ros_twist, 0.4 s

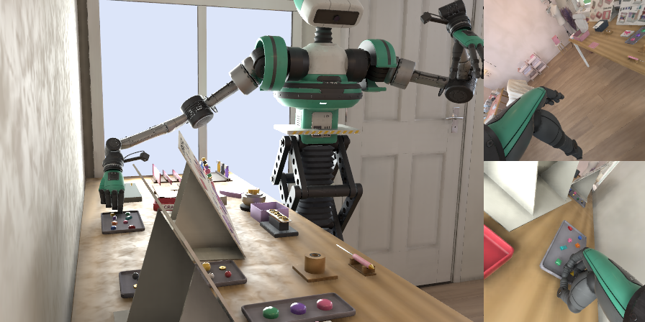R 179 -726 2, 1 0 -100, 100 3 1, 0, tips 18 38 106, 20 52 108, 6 45 62, -10 42 56, -22 41 51. L 434 275 439, 0 0 -100, -100 0 0, 96, tips 15 12 123, 21 -106 124, 4 -106 125, -13 -107 122, -28 -104 102. Base. Camera 1620 -643 391, -97 21 -15, 21 98 1

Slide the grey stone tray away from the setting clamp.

right_twist: {linear: {x: -0.116, y: -0.011, z: 0.000}, angular: {x: 0.00, y: 0.00, z: 0.00}}
right_gripper: {position: 0.000}
right_thumb: {thumb_x: 0.000, thumb_y: 0.000, thumb_z: 0.000}
right_index: {index_x: 0.000, index_y: 0.000, index_z: 0.000}
right_middle: {middle_x: 0.000, middle_y: 0.000, middle_z: 0.000}
right_ring: {ring_x: 0.000, ring_y: 0.000, ring_z: 0.000}
right_little: {little_x: 0.000, little_y: 0.000, little_z: 0.000}
left_twist: {linear: {x: 0.000, y: 0.000, z: 0.000}, angular: {x: 0.00, y: 0.00, z: 0.00}}
left_gripper: {position: 0.096}
left_thumb: {thumb_x: 0.000, thumb_y: 0.000, thumb_z: 0.000}
left_index: {index_x: 0.000, index_y: 0.000, index_z: 0.000}
left_middle: {middle_x: 0.000, middle_y: 0.000, middle_z: 0.000}
left_ring: {ring_x: 0.000, ring_y: 0.000, ring_z: 0.000}
left_little: {little_x: 0.000, little_y: 0.000, little_z: 0.000}
cmd_vel: {linear: {x: 0.000, y: 0.000}, angular: {z: 0.000}}
